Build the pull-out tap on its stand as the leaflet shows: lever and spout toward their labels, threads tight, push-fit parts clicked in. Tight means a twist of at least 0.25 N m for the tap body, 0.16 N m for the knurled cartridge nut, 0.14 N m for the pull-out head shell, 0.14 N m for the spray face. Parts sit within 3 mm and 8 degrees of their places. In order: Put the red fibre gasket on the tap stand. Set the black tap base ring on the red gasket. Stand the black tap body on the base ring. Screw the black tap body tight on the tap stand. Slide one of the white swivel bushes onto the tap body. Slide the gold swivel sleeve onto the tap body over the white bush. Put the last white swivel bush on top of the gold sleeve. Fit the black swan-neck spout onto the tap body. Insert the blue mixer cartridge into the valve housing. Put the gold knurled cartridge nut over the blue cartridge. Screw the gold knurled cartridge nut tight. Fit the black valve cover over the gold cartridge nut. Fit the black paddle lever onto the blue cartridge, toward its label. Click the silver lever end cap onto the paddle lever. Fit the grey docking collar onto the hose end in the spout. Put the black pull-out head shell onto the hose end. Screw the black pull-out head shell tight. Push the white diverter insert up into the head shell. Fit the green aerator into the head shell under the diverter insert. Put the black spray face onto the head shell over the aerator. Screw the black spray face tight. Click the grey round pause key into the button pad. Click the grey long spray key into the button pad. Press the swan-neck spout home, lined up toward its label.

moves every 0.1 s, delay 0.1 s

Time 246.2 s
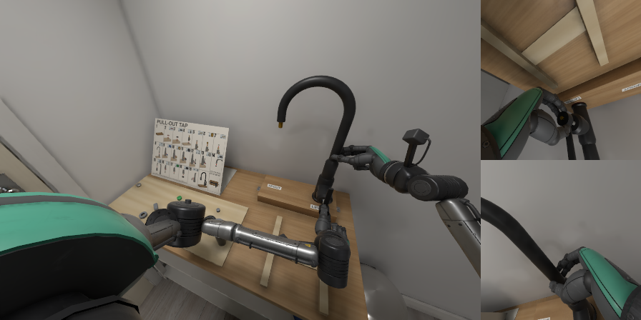C536 R574574356432541561566499575019t523531623i523566625m506564625r490543556l478542551e589585229 L560606329537500593476404510021t516473624i524436625m506437625r490457556l478458551e460585310 E532531

L502500506
L501500506501500500500
L501499505
L502499505
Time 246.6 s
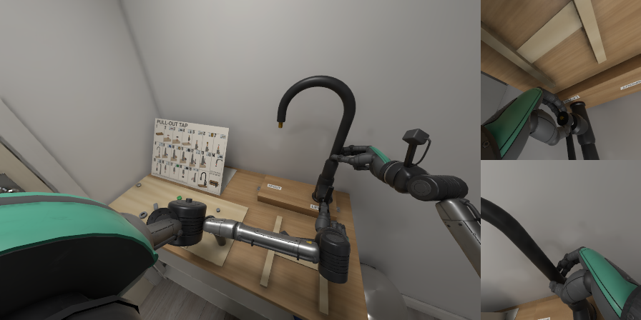C536 R574574356432541561566499575019t523531623i523566625m506564625r490543556l478542551e589585229 L561606331537499593477403508021t516473624i524436625m506437625r490457556l478458551e461584310 E532531

L502499505
L501500505
hold
hold
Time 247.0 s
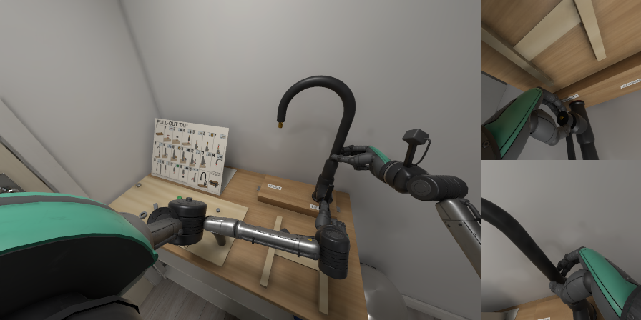C536 R574574356432540561566499575019t523531623i523566625m506564625r490543556l478542551e589585229 L561606332537499593477403508021t515472624i524436625m506437625r490457556l478458551e461584311 E532531

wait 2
L501500503t503474491i498515495m500510496
L502500506t503471489i497516494m500512495
L502500506t503470489
L501500504i497517494
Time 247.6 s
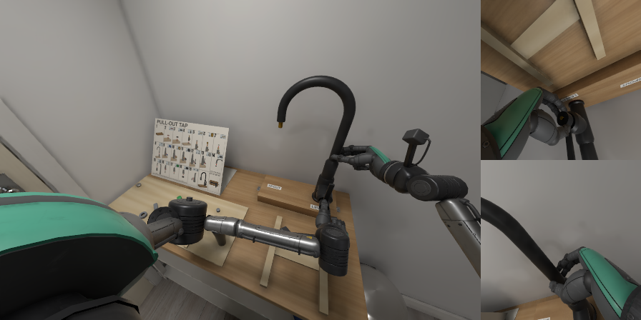C536 R574574356432540561566499575019t523531623i523566625m506564625r490543556l478542551e589586229 L562606334537499593477403508021t515472624i524436625m506437625r490457556l478458551e462584311 E532531

L501499504
L501498505
L502497507
L502496510
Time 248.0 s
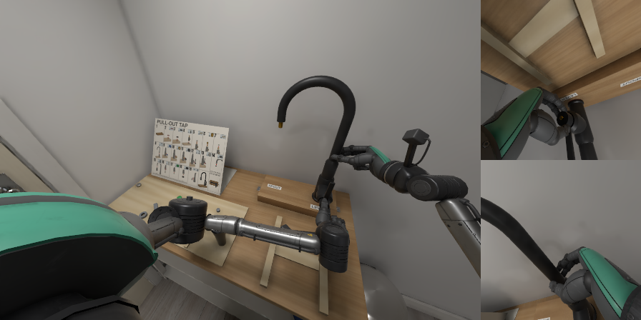C536 R574574356432541561566499575019t523531623i523566625m506564625r490543556l478542551e589586229 L563605335537500593477403509020t515472624i524436625m506437625r490457556l478458551e462583311 E532531

L503495512
L504494514
L504494515i497515495m500514494
L505493516
